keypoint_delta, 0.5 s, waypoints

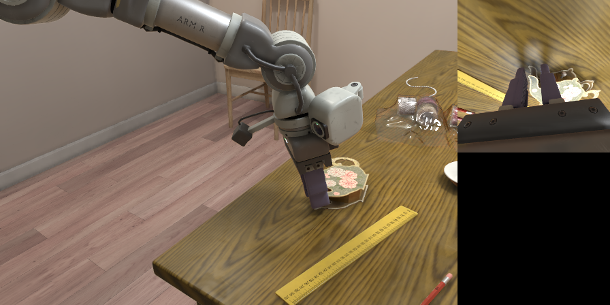R 112 364 542, 20 98 2, -9 0 100, 24. Camera 391, -4 46 89, 100 8 0

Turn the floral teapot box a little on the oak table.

R500500500499500515501500485
